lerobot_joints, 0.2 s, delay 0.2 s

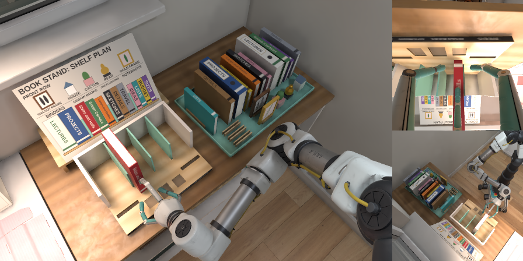R joints 18 47 -63 115 -14 -93 45, 524 -336 88, 59 -51 -62, 80 45 40, 73, tips 0 -43 200, 37 22 199, -38 22 200. Torso joints 460. Base. Camera 318 -43 1007, 8 -51 -85, -99 -16 0
{"j1.pos": 18.2, "j2.pos": 46.9, "j3.pos": -63.1, "j4.pos": 114.6, "j5.pos": -13.7, "j6.pos": -92.8, "j7.pos": 44.6, "grip.pos": 42, "thumb_x.pos": 0.0, "thumb_y.pos": -42.6, "thumb_z.pos": 199.9, "index_x.pos": 37.2, "index_y.pos": 21.8, "index_z.pos": 199.0, "middle_x.pos": -37.8, "middle_y.pos": 22.1, "middle_z.pos": 200.2, "t1.pos": 460.0, "forward.pos": 0.0, "left.pos": 0.0, "turn_left.pos": 0.0}

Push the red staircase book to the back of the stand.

{"j1.pos": 18.7, "j2.pos": 47.1, "j3.pos": -62.7, "j4.pos": 114.1, "j5.pos": -13.1, "j6.pos": -92.1, "j7.pos": 44.2, "grip.pos": 44, "thumb_x.pos": 0.0, "thumb_y.pos": -42.5, "thumb_z.pos": 199.9, "index_x.pos": 37.1, "index_y.pos": 21.7, "index_z.pos": 199.1, "middle_x.pos": -42.3, "middle_y.pos": 24.2, "middle_z.pos": 199.6, "t1.pos": 460.0, "forward.pos": -0.1, "left.pos": 0.1, "turn_left.pos": 0.0}
